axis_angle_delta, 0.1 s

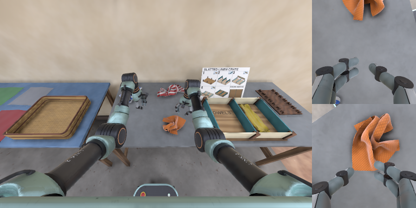R 598 -195 116, -12 8 -99, 48 88 1, 38, tips 0 -28 146, 12 27 147, -12 27 147. L 629 98 157, -1 -22 -98, -94 34 -6, 19, tips 0 18 146, 12 -18 146, -12 -18 147. Base. Head 0 48. Camera 131 0 732, 67 0 -74, 0 -100 0

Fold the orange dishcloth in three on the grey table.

right position: 0.1 -0.6 -1.0; rotation: -0.05 -0.21 0.98 9.6; gripper: 3.8; thumb: 0.0 0.0 0.0; index: 0.0 0.0 0.0; middle: 0.0 0.0 0.0
left thumb: 0.0 0.1 0.0; index: 0.0 0.0 0.0; middle: 0.0 0.0 0.0
base: 0.0 0.0 0.0
